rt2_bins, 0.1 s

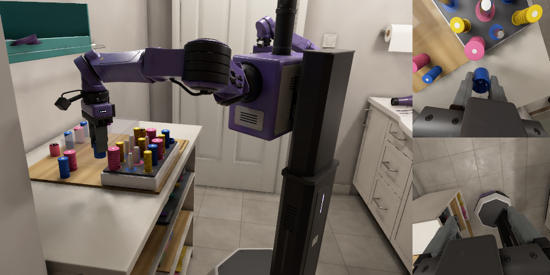R 352 -372 1063, 0 0 -100, -83 -55 0, 94. L 268 555 945, 0 0 -100, -99 15 0, 31. Camera -467 946 1266, 62 -70 -34, -74 -67 4

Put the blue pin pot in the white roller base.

0 128 128 128 128 128 128 0 132 112 133 127 128 130 187
